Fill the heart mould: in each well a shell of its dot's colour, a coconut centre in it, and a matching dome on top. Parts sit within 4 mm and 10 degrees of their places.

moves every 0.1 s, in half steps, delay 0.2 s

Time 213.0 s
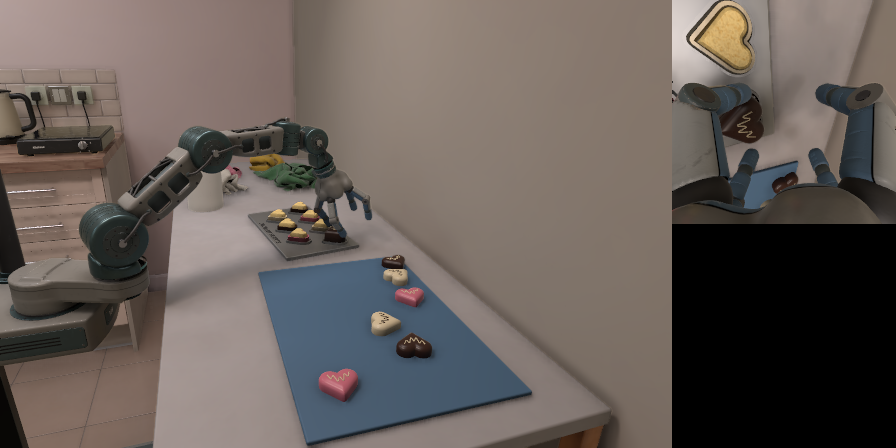C522 R507611551539590518588469463107t500437657i562500658m500562657r437500657e423552497

R528474387502530494500
R528488380501532493500t500501500i499500500m500499500r501500500
R529494376501534493500t500504500i494500500m500494500r506500500e495488444
R531498374500534494500t500501500i499500500m500499500r501500500
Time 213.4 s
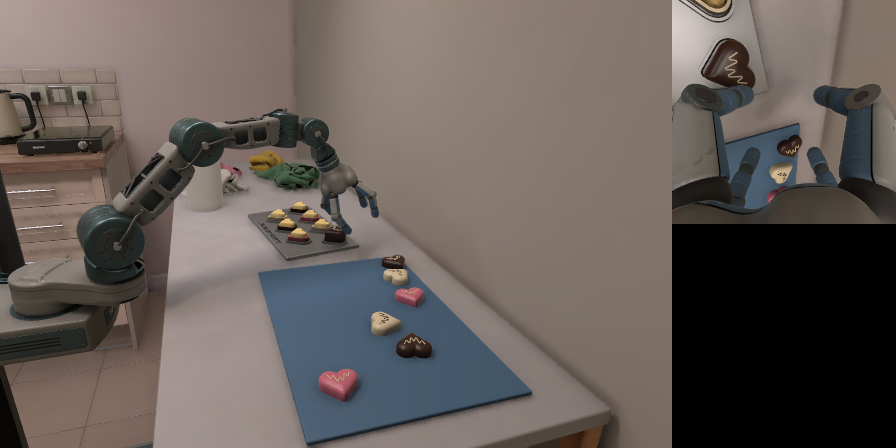C522 R512604531545588512578467447099t500441657i559500658m500559657r440500657e421546489

R531498374500534494500t500504500i494500500m500494500r506500500
R529498376501534493500t500501500i501500500m500501500r499500500
R528500377499534492500t500499500r499500500
R526498373498534493500t500499500
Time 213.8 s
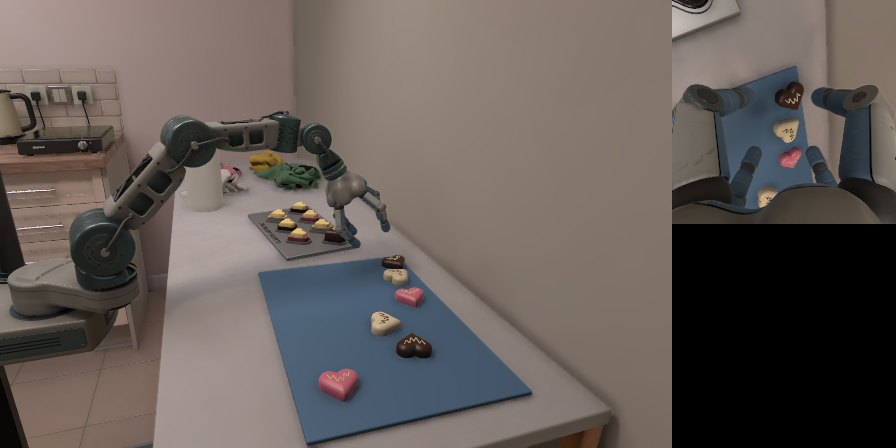C522 R518603505551586500561464430093t500443657i555500658m500555658r444500657e420544478

R528498374498534493500
R528498374498536493500
R527500376497536495500
R528500377495534493500
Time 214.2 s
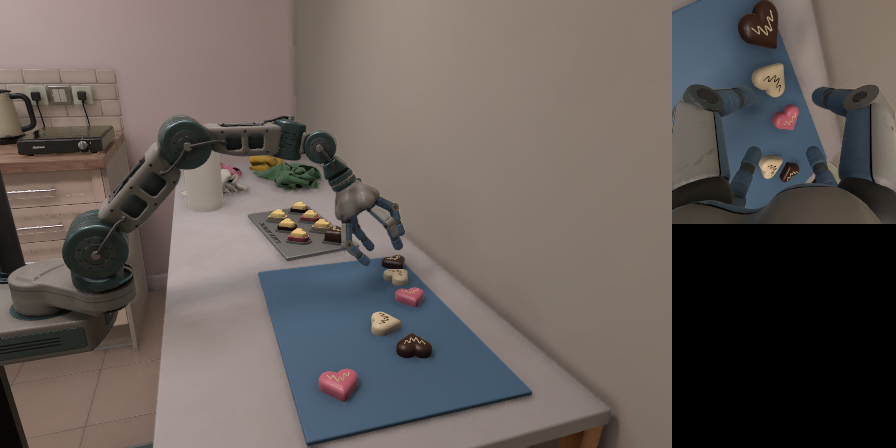C522 R524603478554583487540461417096t500442657i557500658m500557658r442500657e420543469

R528498377496534492500
R527500376496534492500
R527504376495536493500e541540482
R526516383494534495500e547550485
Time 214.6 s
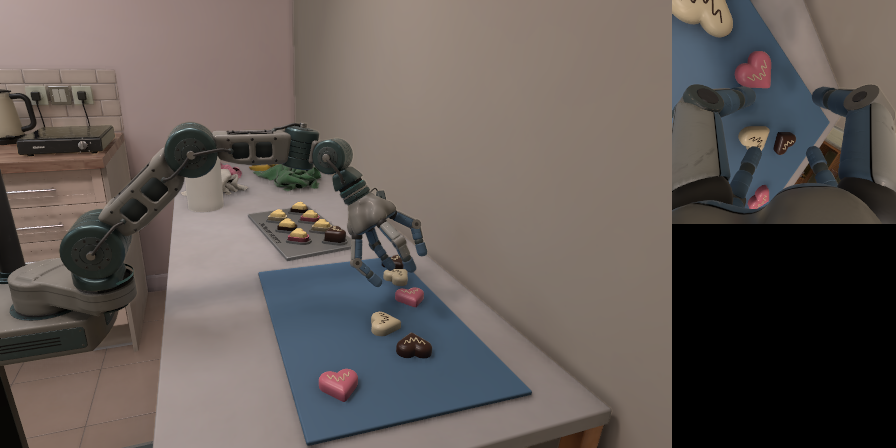C522 R530602451553580472517458411096t500442657i557500658m500557658r442500657e425546464

R523528396494530495500e544552488
R516534422495522496500
R510538454497512497500
R507530480498506499500
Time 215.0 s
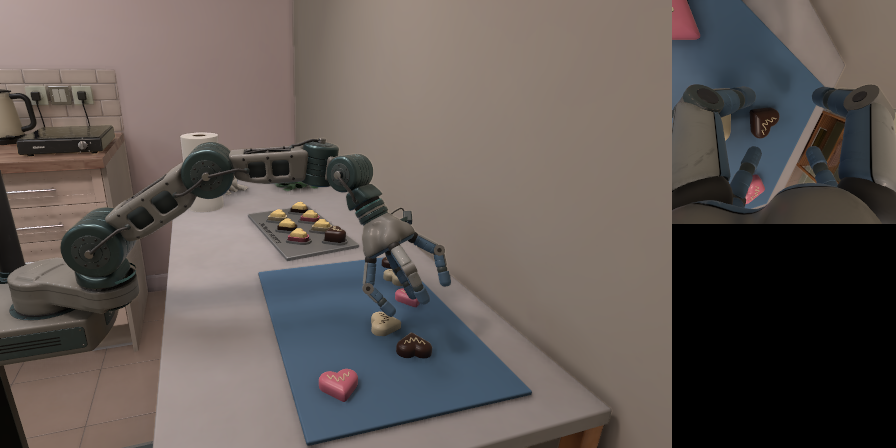C522 R534606428547578458495455411096t500442657i557500658m500557658r442500657e434555460

R501516493
R502504501
hold
hold
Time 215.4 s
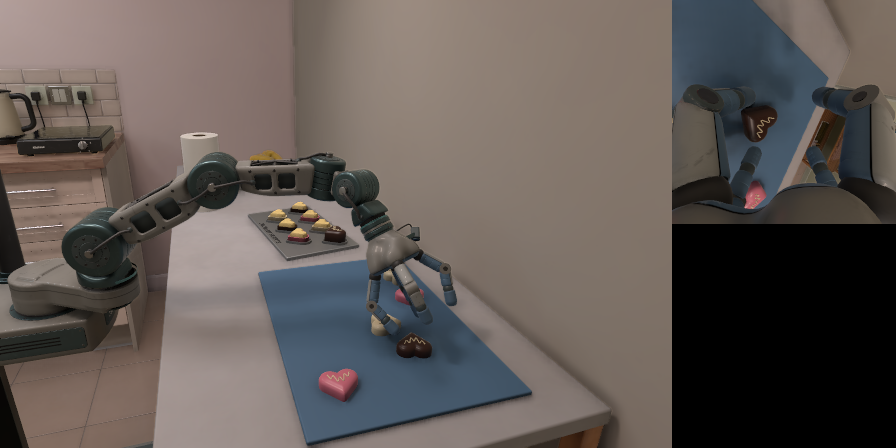C522 R535611423546577455490454412096t500442657i557500658m500557658r442500657e437559459

R499502486
R500508472500500497500
R500518460
R500528463
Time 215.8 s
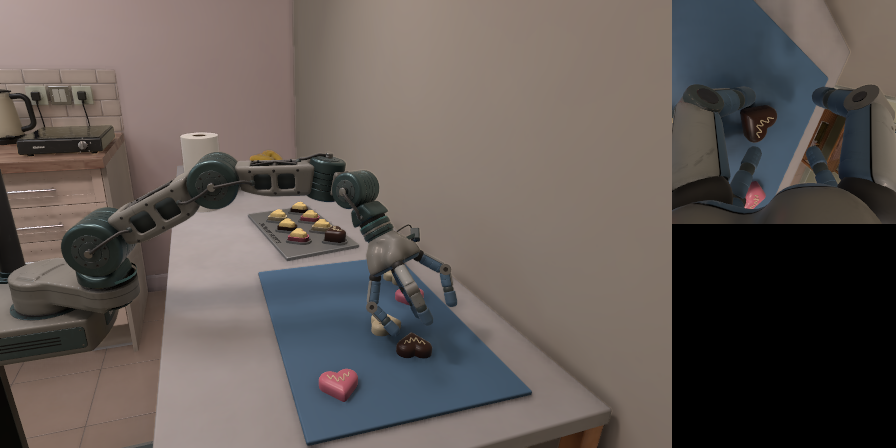C522 R535612422546577455490454412096t500442657i557500658m500557658r442500657e437559459

R500530479
R501528493
R500518497
hold
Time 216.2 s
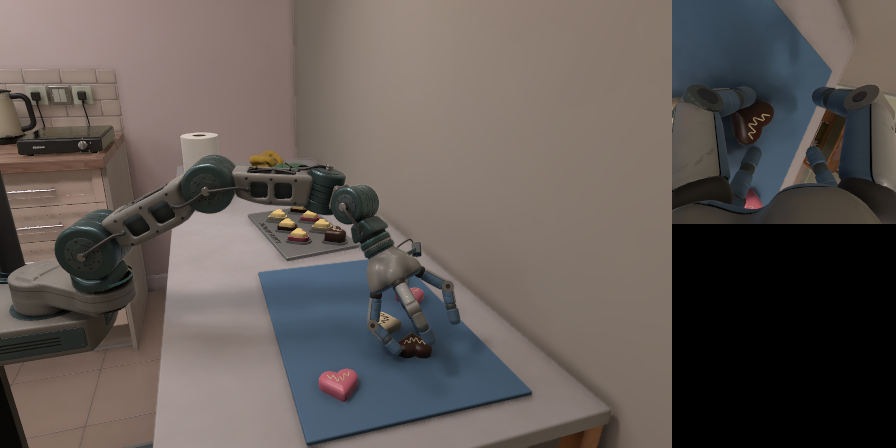C522 R535617416547576455490454412096t500442657i557500658m500557658r442500657e437560453

R500500500
Rt500501500i499500500m500499500r501500500
Rt500504500i494500500m500494500r506500500
R500502500t500505499i493500499m500493499r507500499
Rt500505499i493500499m500493499r507500499
R500502500t500505499i493500499m500493499r507500499
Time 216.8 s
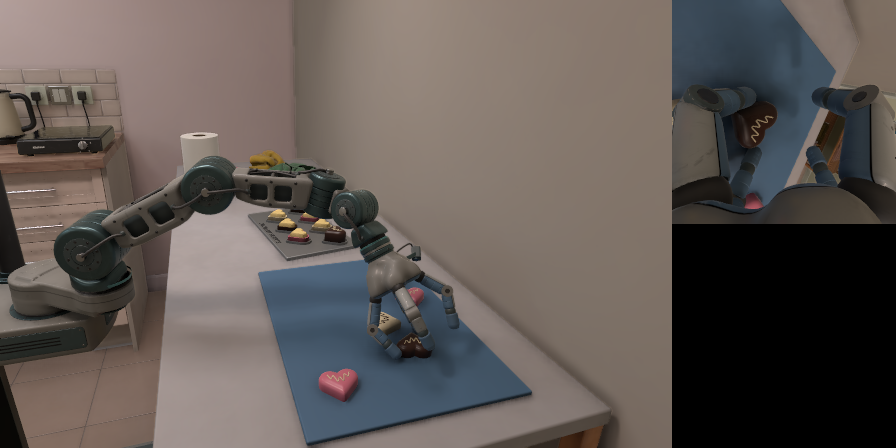C522 R535619415547576455490454412095t500443657i557500658m500557658r443500657e437560453

Rt500505500i494500500m500494500r507500500
R500502500t500505500
R500502500t500505500i497500500m500497500r506500500
hold
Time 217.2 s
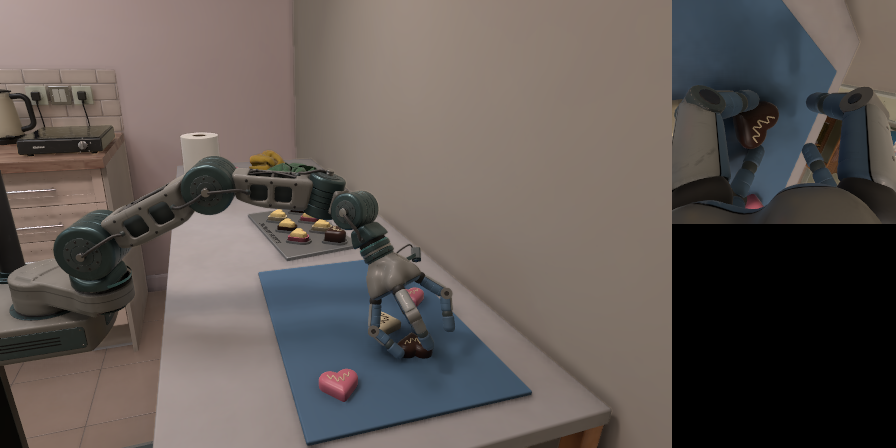C522 R535619415547576455490454412082t500448657i548500657m500548657r449500657e437560453

Rt500504500
Rt500503500i501500500m500501500r504500499
Rt500502500i503500500m500503500r503500499
Rr502500500
Rt500501500i503500500m500503500
Rt500504500i498500500m500498500r506500500
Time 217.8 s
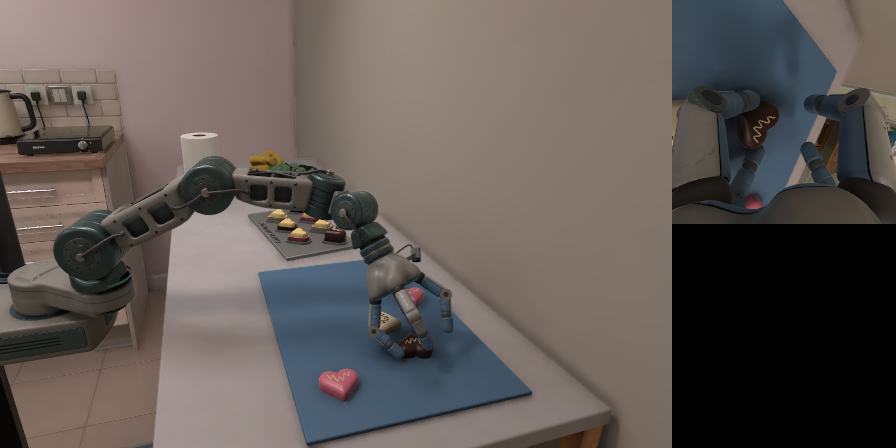C522 R535619415547576455490454412078t500448657i545500657m500545657r449500657e437560453

Rr507500499
R502490501
R500468503500498500500
R493444518500492500500
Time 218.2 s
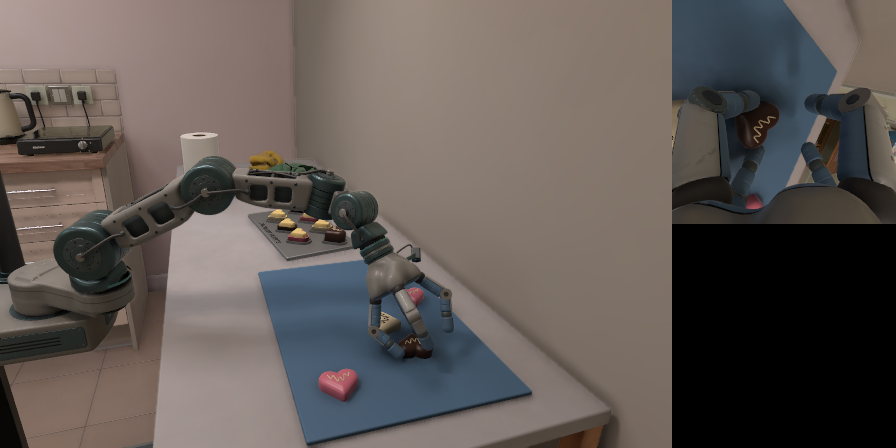C522 R535619415547576455490454412078t500449657i546500657m500546657r449500657e437560453

R482430543500484500500
R473436572500472500500
R464454598500462500500e430434496
R457474610500458500500
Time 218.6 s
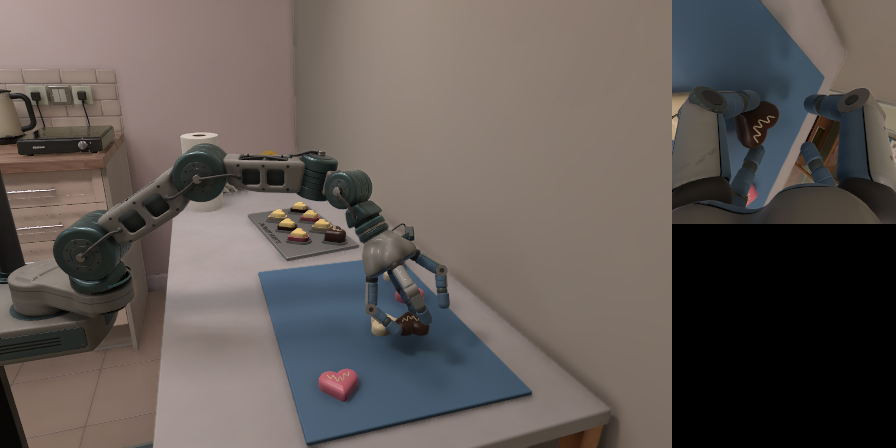C522 R533608422550576459497454411078t500448658i545500657m500545657r449500657e433554454

R454488613500456500500
R454496619500454503500
R454500619500454503500
R454502616502454501500
